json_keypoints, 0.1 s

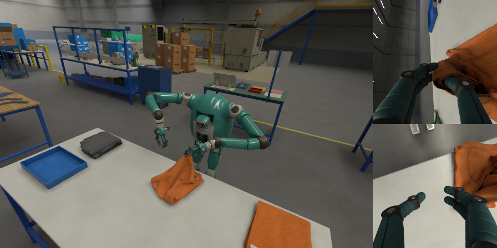R 492 -165 153, 9 18 -98, 23 95 20, 36, tips 0 -27 145, 12 26 146, -12 26 146. L 523 74 183, 76 -59 -27, -26 11 -96, 0, tips 0 7 146, 12 -2 147, -12 -3 147. Base. Camera 1376 555 909, -77 -45 -45, -52 85 5
{"right": {"points": [480.7, -186.7, 270.5, 485.0, -191.5, 147.4, 498.2, -137.8, 158.7], "thumb": [0.0, -27.4, 145.2], "index": [11.5, 26.1, 146.4], "middle": [-11.5, 26.2, 146.4]}, "left": {"points": [432.3, 145.4, 215.4, 520.5, 75.3, 173.0, 525.7, 73.0, 192.2], "thumb": [0.0, 6.9, 145.6], "index": [11.5, -1.8, 146.8], "middle": [-11.5, -2.7, 147.1]}, "base": [0.0, 0.0, 0.000]}

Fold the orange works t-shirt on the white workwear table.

{"right": {"points": [480.7, -186.6, 269.8, 484.9, -191.6, 146.7, 498.1, -137.8, 158.0], "thumb": [0.0, -27.5, 145.2], "index": [11.5, 26.8, 146.3], "middle": [-11.5, 25.9, 146.4]}, "left": {"points": [413.9, 131.4, 196.5, 504.6, 64.3, 154.5, 509.5, 61.9, 173.8], "thumb": [0.0, -24.5, 124.7], "index": [11.5, 23.1, 131.7], "middle": [-11.5, 22.0, 131.8]}, "base": [0.1, 0.1, 0.000]}
